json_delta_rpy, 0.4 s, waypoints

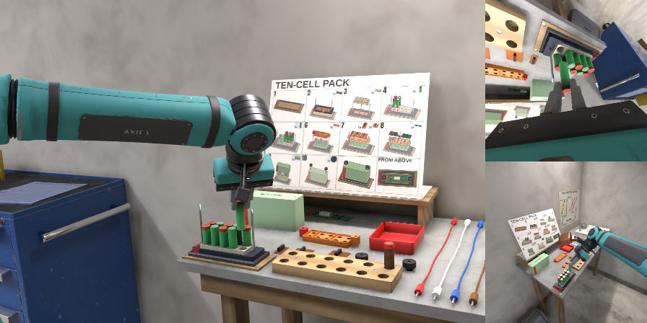R 494 128 137, 12 60 -79, -98 20 0, 17. Base. Camera 140 -806 412, 36 91 -19, 92 -38 -7

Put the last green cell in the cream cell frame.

{"arm": {"position": {"x": -0.8, "y": 0.1, "z": -33.9}, "rotation": {"roll": -0.1, "pitch": -0.2, "yaw": 0.0}, "grip": 0.09}, "base": {"forward": -0.4, "left": 0.2, "turn_left": 0.0}}
